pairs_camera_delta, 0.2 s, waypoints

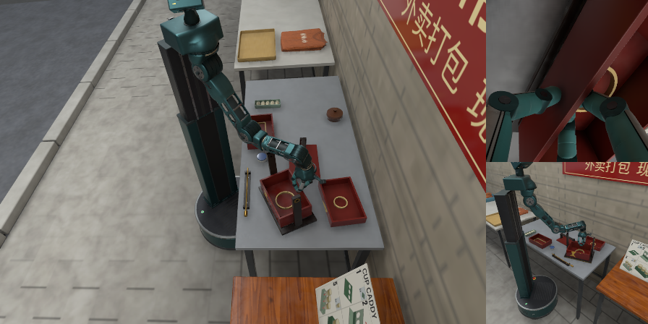R 264 128 1479, -16 73 66, -93 12 -35, 1, tips 0 -16 150, 5 3 151, -5 3 151. Base. Camera 2121, -10 -65 -75

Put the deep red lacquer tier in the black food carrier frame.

position x=-4 y=+2 z=-1 rotation rx=-0.2 ry=-0.4 rz=+0.6 grip=+38 thumb thumb_x=+0 thumb_y=+30 thumb_z=-19 index index_x=-35 index_y=-21 index_z=-37 middle middle_x=+35 middle_y=-20 middle_z=-37 | base forward=+0 left=+0 turn_left=+0.0
